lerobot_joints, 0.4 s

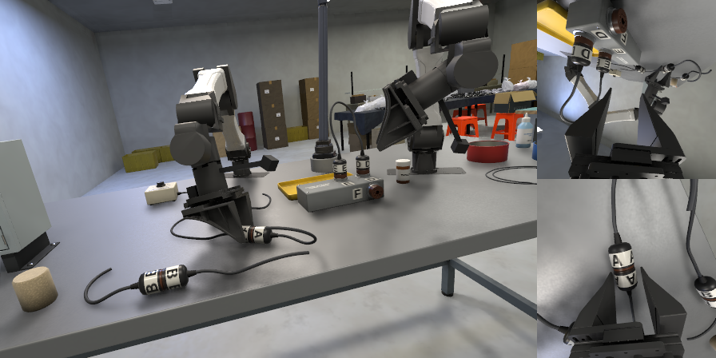R joints 20 50 60 56 81 106, 544 -47 20, 17 22 -96, 98 8 19, 45. L joints -4 4 108 70 30 -91, 351 192 140, 5 -87 -50, 100 5 0, 47. Camera 977 197 250, -89 -38 -26, -36 92 -12
{"right_j1.pos": 20.5, "right_j2.pos": 50.2, "right_j3.pos": 60.0, "right_j4.pos": 56.0, "right_j5.pos": 81.5, "right_j6.pos": 105.9, "right_grip.pos": 60, "left_j1.pos": -3.6, "left_j2.pos": 3.5, "left_j3.pos": 107.5, "left_j4.pos": 70.0, "left_j5.pos": 29.7, "left_j6.pos": -91.2, "left_grip.pos": 62}

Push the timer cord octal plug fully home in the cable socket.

{"right_j1.pos": 20.5, "right_j2.pos": 50.0, "right_j3.pos": 60.2, "right_j4.pos": 56.2, "right_j5.pos": 81.5, "right_j6.pos": 105.8, "right_grip.pos": 28, "left_j1.pos": -3.6, "left_j2.pos": 3.5, "left_j3.pos": 107.5, "left_j4.pos": 70.0, "left_j5.pos": 29.7, "left_j6.pos": -91.2, "left_grip.pos": 62}
